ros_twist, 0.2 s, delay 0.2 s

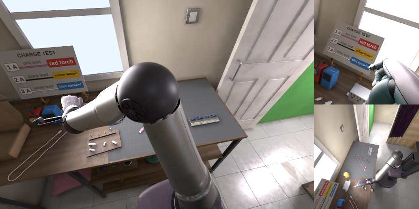R 530 419 305, 40 39 -83, 89 4 45, 72, tips 15 -12 123, 15 106 124, 6 44 75, -10 40 67, -21 39 60. Base. Camera 19 135 803, 65 -18 -74, -26 -97 0

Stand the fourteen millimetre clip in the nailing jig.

twist: {linear: {x: 0.012, y: -0.077, z: -0.087}, angular: {x: 0.87, y: 0.19, z: -1.53}}
gripper: {position: 0.071}
thumb: {thumb_x: 0.000, thumb_y: 0.000, thumb_z: 0.000}
index: {index_x: 0.000, index_y: 0.000, index_z: 0.000}
middle: {middle_x: 0.000, middle_y: 0.000, middle_z: 0.000}
ring: {ring_x: 0.000, ring_y: 0.000, ring_z: 0.000}
little: {little_x: 0.000, little_y: 0.000, little_z: 0.000}
cmd_vel: {linear: {x: 0.000, y: 0.000}, angular: {z: 0.00}}
